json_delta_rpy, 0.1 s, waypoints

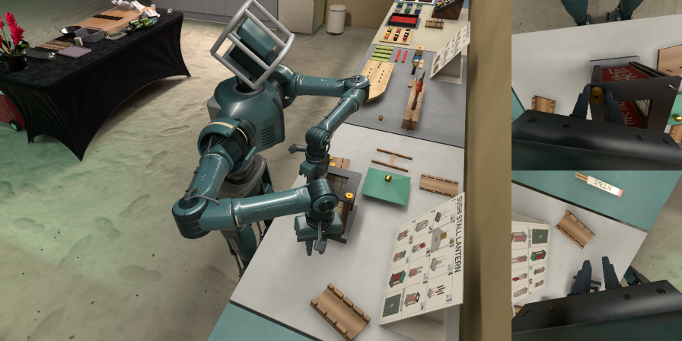R 399 -388 321, 0 1 -100, -86 -51 0, 21. L 300 -63 234, 1 -1 -100, 34 94 0, 24. Base. Camera 502 -935 1086, -33 67 -66, 91 41 -4

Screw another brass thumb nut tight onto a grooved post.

{"right": {"position": {"x": -0.4, "y": -0.3, "z": -0.6}, "rotation": {"roll": -0.3, "pitch": 0.0, "yaw": 0.1}}, "left": {"position": {"x": 1.8, "y": 0.3, "z": 0.0}, "rotation": {"roll": 0.6, "pitch": -0.2, "yaw": -42.8}, "grip": 0.00}, "base": {"forward": -0.3, "left": -0.1, "turn_left": 0.0}}
